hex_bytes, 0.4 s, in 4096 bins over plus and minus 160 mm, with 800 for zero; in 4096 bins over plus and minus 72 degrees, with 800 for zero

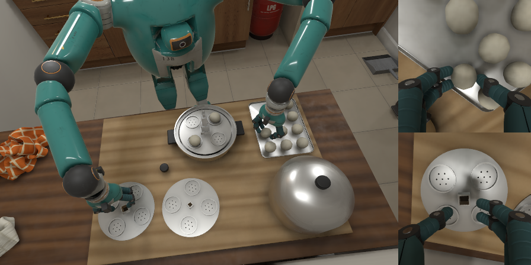R -297 723 169, 0 100 0, 92 0 40, 35, tips 0 -26 145, 12 26 147, -12 25 146. L 196 766 435, 1 100 0, 72 0 -70, 33, tips 0 26 146, 12 -25 147, -12 -24 147. Base. Camera 805, -6 86 50, 100 7 0

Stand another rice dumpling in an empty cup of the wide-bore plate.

800800800800800800B9E8008008008008008008008008008008007B4800800800DDE8007D97E88008267F48008227F5800800800
